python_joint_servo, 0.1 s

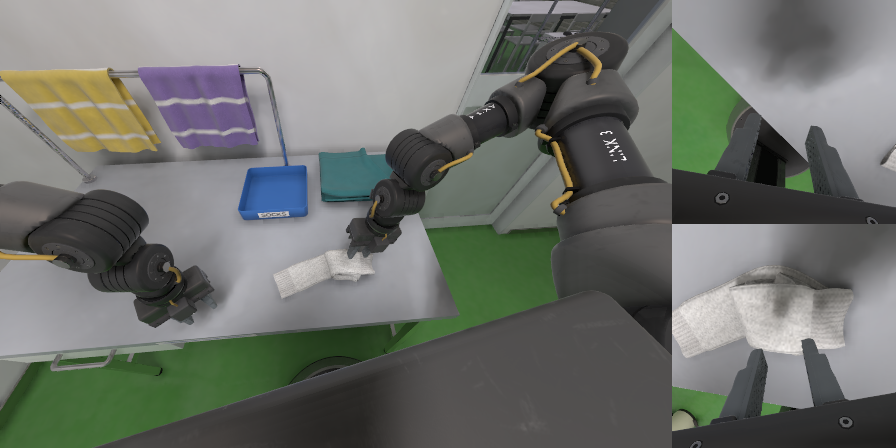R joints 104 33 -118 135 -52 -11 6, 395 -152 896, 7 27 -96, 0 -96 -28, 33. L joints 109 30 -126 141 -61 -9 40, 351 233 885, 0 1 -100, 43 -90 -1, 42. Torso joints 709. Base. Head -15 52. Camera 123 -20 1398, 59 -16 -79, -26 -97 0
right.servo_j([1.816, 0.582, -2.051, 2.350, -0.911, -0.186, 0.106])
right.gripper.move(0.033)
left.servo_j([1.902, 0.522, -2.200, 2.468, -1.064, -0.155, 0.691])
left.gripper.move(0.042)
torso.move(0.709)
base.move(0.000, 0.000, 0.000)
head.move(-0.261, 0.908)

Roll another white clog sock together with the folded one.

right.servo_j([1.835, 0.382, -2.034, 2.274, -0.957, -0.123, 0.192])
left.servo_j([1.902, 0.523, -2.200, 2.468, -1.064, -0.156, 0.689])
